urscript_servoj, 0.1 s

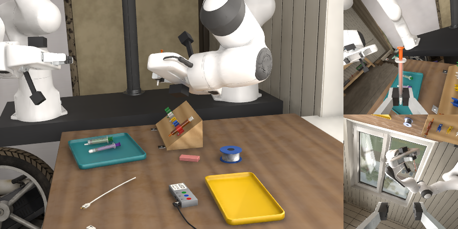R joints -50 9 37 145 89 84 -167, 519 -255 998, 26 97 0, -93 25 -26, 40. L joints 15 43 7 91 60 98 13, 533 -27 939, -72 -67 -18, -53 70 -48, 5. Camera 1641 -246 1162, -94 21 -27, 23 97 -3
servoj([-0.8659, 0.1545, 0.6454, 2.5259, 1.5543, 1.4692, -2.9091]) # right
rq_move(127) # right
servoj([0.2580, 0.7577, 0.1283, 1.5831, 1.0477, 1.7102, 0.2285]) # left
rq_move(238) # left

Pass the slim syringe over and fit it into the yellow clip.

servoj([-0.8957, 0.1687, 0.6088, 2.5078, 1.4906, 1.5033, -2.9013]) # right
servoj([0.3113, 0.7933, 0.0941, 1.4974, 0.9466, 1.7681, 0.1776]) # left
rq_move(254) # left
